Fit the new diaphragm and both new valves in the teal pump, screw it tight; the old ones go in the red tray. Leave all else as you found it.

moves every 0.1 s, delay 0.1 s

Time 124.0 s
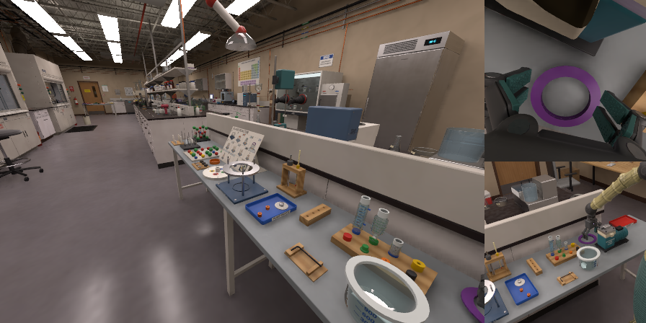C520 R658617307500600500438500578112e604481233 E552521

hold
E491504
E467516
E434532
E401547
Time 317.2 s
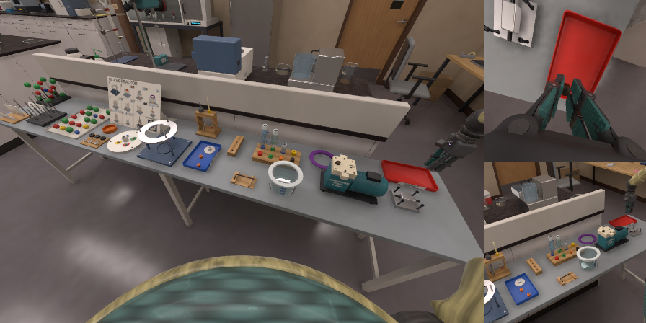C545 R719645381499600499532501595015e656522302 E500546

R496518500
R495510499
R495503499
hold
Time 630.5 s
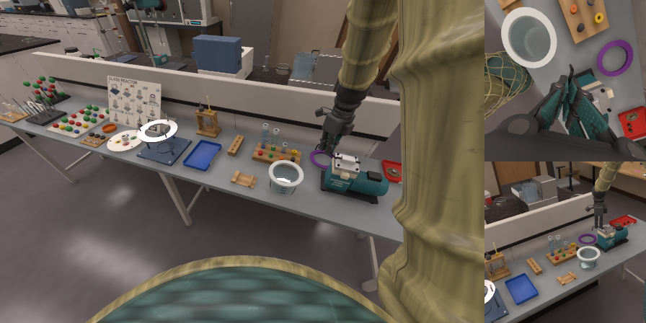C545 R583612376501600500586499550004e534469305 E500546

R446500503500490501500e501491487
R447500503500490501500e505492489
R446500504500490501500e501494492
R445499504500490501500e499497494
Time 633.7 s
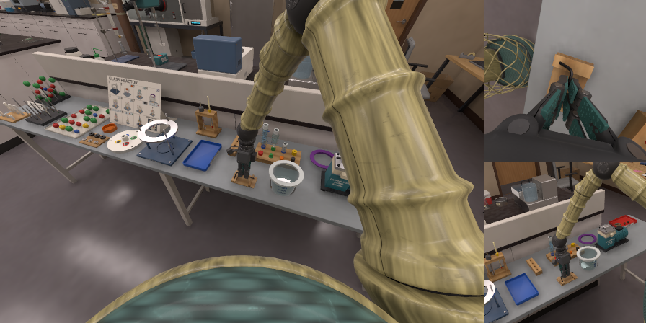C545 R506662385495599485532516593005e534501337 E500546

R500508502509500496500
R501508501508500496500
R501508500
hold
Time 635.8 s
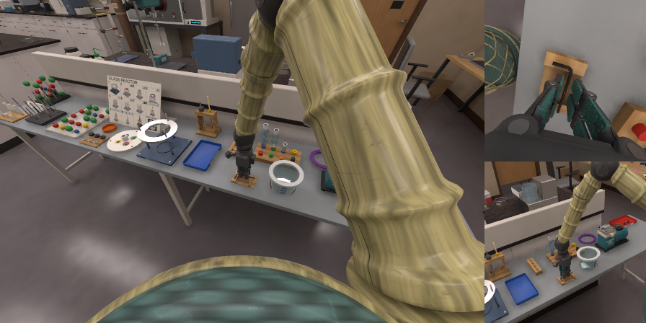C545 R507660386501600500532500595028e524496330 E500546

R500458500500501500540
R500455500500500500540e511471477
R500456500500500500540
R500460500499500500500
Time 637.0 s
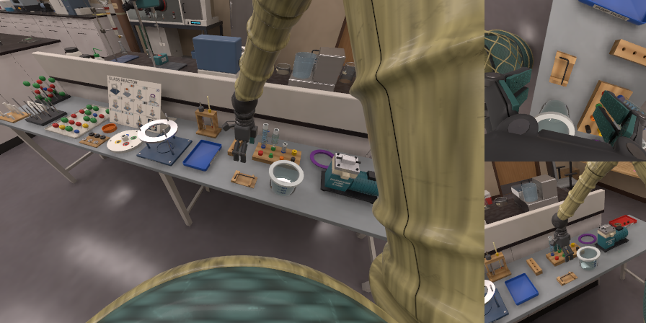C545 R507626386501600500532500595112e529476312 E500546

hold
hold
hold
hold
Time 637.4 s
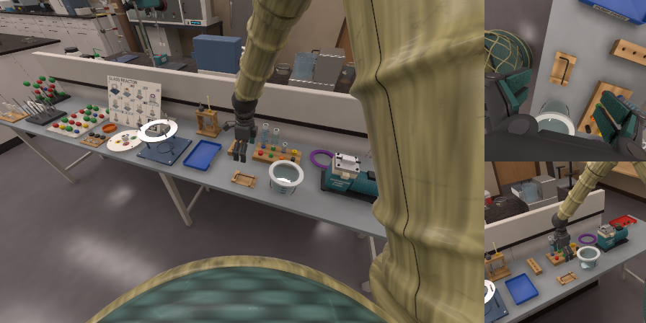C545 R507626386501600500532500595112e529476312 E500546

hold
hold
hold
hold
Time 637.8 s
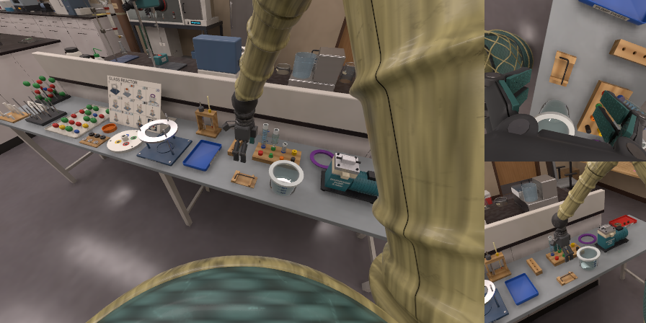C545 R507626386501600500532500595112e529476312 E500546

done
